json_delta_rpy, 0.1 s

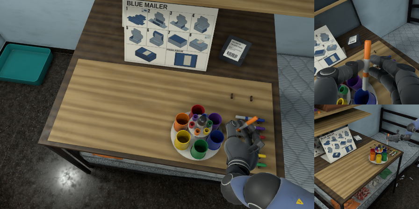R 846 -312 1025, 87 -13 -48, -33 -87 -37, 9, tips 0 -16 176, 15 15 178, -15 15 178. Base. Camera 490 -112 1797, 43 13 -90, 26 -97 -1

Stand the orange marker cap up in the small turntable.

{"arm": {"position": {"x": -4.4, "y": 15.2, "z": 3.0}, "rotation": {"roll": -3.3, "pitch": -2.8, "yaw": 0.7}, "grip": 0.00}}
